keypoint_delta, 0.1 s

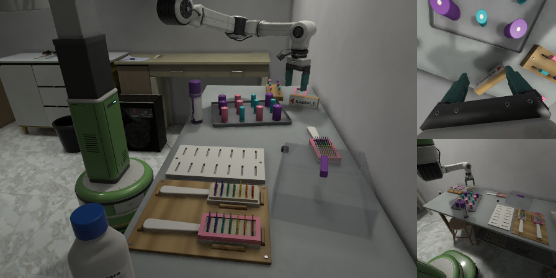R 369 357 1206, 0 100 -1, -46 0 89, 82. Base. Camera 1314, -1 45 89, 100 3 0

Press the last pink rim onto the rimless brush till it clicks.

R520505548515501511487500493 B500500500
